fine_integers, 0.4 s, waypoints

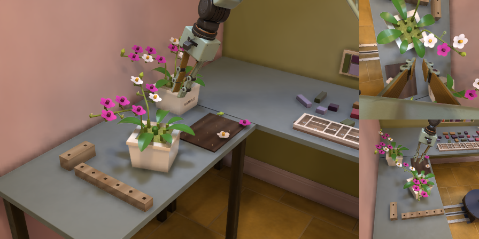R 931 -115 234, 32 14 -94, 93 -23 29, 25. Camera 65 1077 921, 51 -71 -49, -81 -59 1
93102,-11497,23412,23286,18899,5211,2500

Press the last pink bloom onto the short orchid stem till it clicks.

86008,-24430,17875,23632,19113,4045,2500
